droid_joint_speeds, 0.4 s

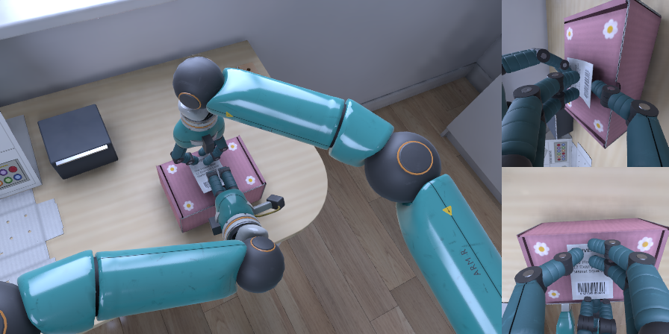R joints 129 33 -87 54 -78 87 -45, 650 -33 98, 4 0 -100, 5 -100 1, 5, tips 0 -11 143, 12 11 145, -12 11 145. L joints 130 39 -94 114 -139 81 -66, 574 -46 109, 79 -11 -61, -61 -3 -79, 13, tips 0 16 145, 12 -15 146, -12 -14 146. Torso joints 322. Base. Camera 309 84 746, 39 -28 -88, -41 -91 11

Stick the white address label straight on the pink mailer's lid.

[-0.01, 0.00, 0.00, 0.00, 0.00, 0.00, 0.00, 0.90, 0.000, 0.000, 0.000, 0.000, 0.000, 0.000, 0.000, 0.000, 0.000, 0.05, 0.09, 0.01, 0.32, 0.08, 0.15, 0.14, 0.89, 0.000, 0.000, 0.000, 0.000, 0.000, 0.000, 0.000, 0.000, 0.000, 0.004, 0.000, 0.000, 0.000]
